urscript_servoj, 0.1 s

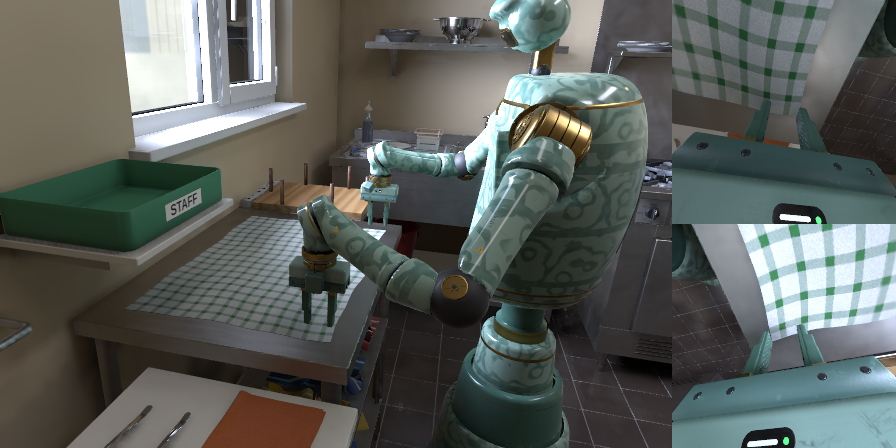R joints 28 46 -31 107 97 -126 -11, 414 -314 907, 0 0 -100, 100 -1 0, 36. L joints 29 40 -27 104 97 -133 -11, 428 308 910, 0 0 -100, -100 1 0, 37. Torso joints 395. Base. Camera 204 1117 1413, 22 -91 -34, -97 -24 3
servoj([0.4958, 0.7995, -0.5385, 1.8609, 1.6862, -2.2035, -0.1924]) # right
rq_move(171) # right
servoj([0.5032, 0.7063, -0.4707, 1.8140, 1.6913, -2.3217, -0.1857]) # left
rq_move(170) # left
set_torso([0.395])
set_base([0.000, 0.000, 0.0000])

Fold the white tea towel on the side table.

servoj([0.4968, 0.7940, -0.5402, 1.8554, 1.6797, -2.2014, -0.1954]) # right
servoj([0.5016, 0.7031, -0.4697, 1.8095, 1.6840, -2.3177, -0.1916]) # left
